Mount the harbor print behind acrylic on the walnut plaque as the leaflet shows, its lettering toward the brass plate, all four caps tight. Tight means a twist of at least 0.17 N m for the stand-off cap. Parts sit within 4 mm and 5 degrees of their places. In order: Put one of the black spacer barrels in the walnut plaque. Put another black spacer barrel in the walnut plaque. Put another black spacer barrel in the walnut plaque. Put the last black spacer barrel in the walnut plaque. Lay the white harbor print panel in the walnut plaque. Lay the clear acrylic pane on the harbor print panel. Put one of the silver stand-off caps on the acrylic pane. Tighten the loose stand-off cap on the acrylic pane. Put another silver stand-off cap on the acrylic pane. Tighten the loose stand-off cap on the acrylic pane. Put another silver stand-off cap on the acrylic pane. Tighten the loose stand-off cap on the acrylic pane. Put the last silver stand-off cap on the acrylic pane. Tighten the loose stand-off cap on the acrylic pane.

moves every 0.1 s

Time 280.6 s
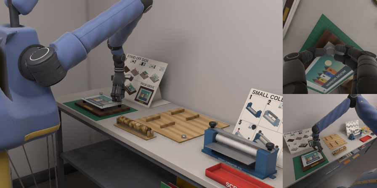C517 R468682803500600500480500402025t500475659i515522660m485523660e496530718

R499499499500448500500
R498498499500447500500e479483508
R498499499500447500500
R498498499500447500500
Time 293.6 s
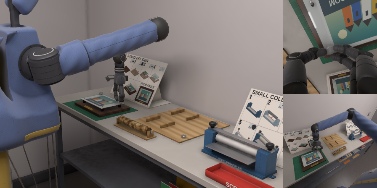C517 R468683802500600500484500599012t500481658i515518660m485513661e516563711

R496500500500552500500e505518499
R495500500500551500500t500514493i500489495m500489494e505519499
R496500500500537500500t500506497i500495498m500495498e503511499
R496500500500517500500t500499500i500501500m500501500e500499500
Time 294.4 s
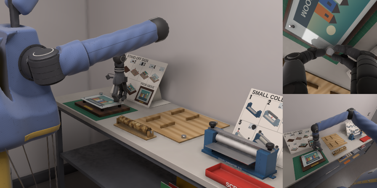C517 R468683802500600500529500596020t500477659i515521660m485517661e516564711

R498499500500453500500t500498500i500502500m500510500e495487502
R499499500500450500500m500507499
R501498500500450500500m500501499e494483501
R500498501500452500500
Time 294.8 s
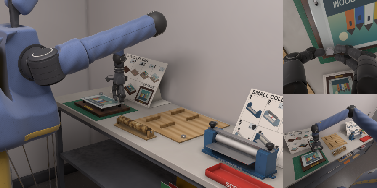C517 R468683802500600500458500591026t500475658i515523660m485524660e514557712

R499499501500455500500m500498500
R499499501500456500500t500501500e498496501
R499499501500454500500
R499499500500452500500
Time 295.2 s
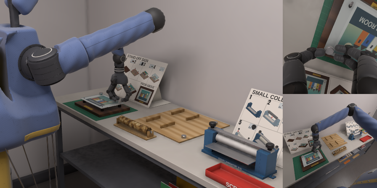C517 R468683803500600500411500545024t500476658i515523660m485523660e511553713

R499499500500450500500e491485504
R498498501500449500500
R498498501500449500500e488482505
R498498501500450500500
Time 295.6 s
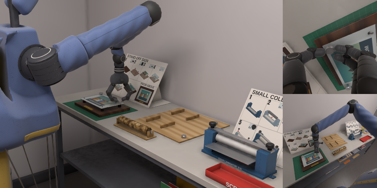C517 R468683803500600500404500472024t500476658i515523660m485523660e507545715

R498499500500450500500e489484504
R498499500500449500500
R498499500500448500500e486482505
R498498501500448501500
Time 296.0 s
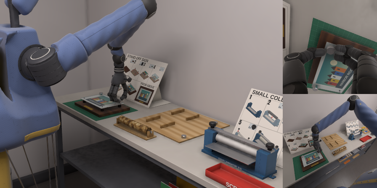C517 R467683803500600500450500414024t500476658i515523660m485523660e501537716

R497498500500448501500e484482506
R498498500500448500500
R498499499501447500500
R498499499501448500500e483484506
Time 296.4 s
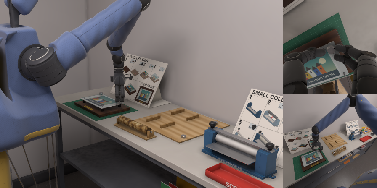C517 R467683803500600500515500401024t500476658i515523660m485523660e494529719

R499498499500447500500
R498498499500447500500
R498499499500448501500e481486507
R498499499500448501500
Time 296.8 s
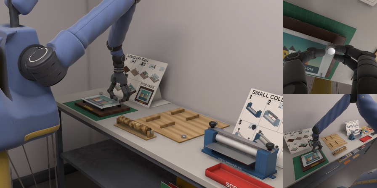C517 R467683803500600500585500448024t500476658i515523660m485523660e485521722

R499498499500448500500
R499499499500447500500
R499498499501448500500t500504500i500495500m500495500e476487509
R499498499501449500500
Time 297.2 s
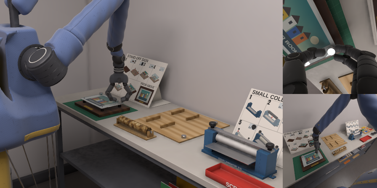C517 R467683802500600500597500522020t500478658i515521660m485521660e475514725

R500498500500451500500t500504500i500495500m500495500e485494506
R499499500500464500500t500503500i500494500m500495500
R499499500500483500500t500503500i500499500m500500499e502503501
Rt500503500m500501500
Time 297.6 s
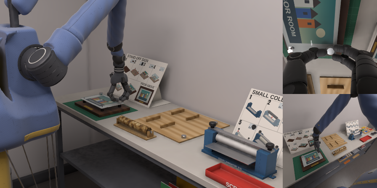C517 R467683802500600500580500561013t500482659i515518661m485517660e470512726

Rt500499499i500498498m500499499
Rt500503498i500493497m500493498
Rt500508494i500488494m500489495
Rt500511494i500487494m500488495
R497499500500514500500t500512493m500488494
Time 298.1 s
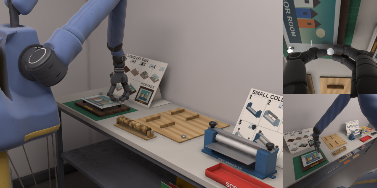C517 R467683802500600500581500559013t500482658i515517661m485517660e471512726

R497499501500535500500t500513493i500487493
R497500501500549500500i500486493m500487494e525516494
R497500501500554500500
R497500501500555500500
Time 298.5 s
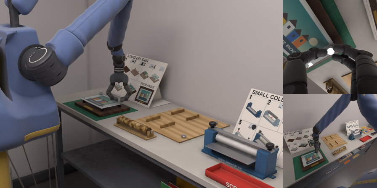C517 R467683802500600500600500493013t500482658i515517661m485517661e479517723

R497500501500555500500e526521494
R498500501500554500500
R498500501500555500500
R498500501500554500500e522522495
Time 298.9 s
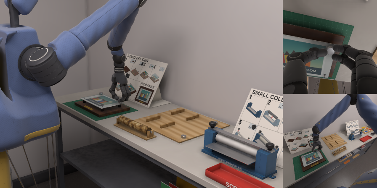C517 R467683803500600500572500431013t500482659i515517661m485517661e490524720

R498500501500555500500
R498500501500554500500
R498500501500553500500e518523497
R498500501499553500500
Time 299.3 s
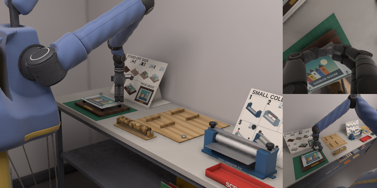C517 R468683803500600500492500400013t500482659i515517661m485516661e498532717

R498500501499553500500
R498500501500553500500e516523496
R498500500500551499500
R498500500500543500500
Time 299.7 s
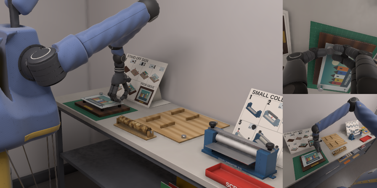C517 R468683803500600500427500432012t500482659i515517661m485516661e504541715

R498500501500536500500
R498500500500532500500e507514500
R498501500500532500500
R498501500500532500500
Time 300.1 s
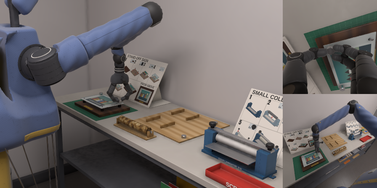C517 R468683802500600500404500473012t500482659i515517661m485516661e508546714

R498500500500532500500
R498500500499532500500e505513500
R498501500499532500500
R497501500500531500500
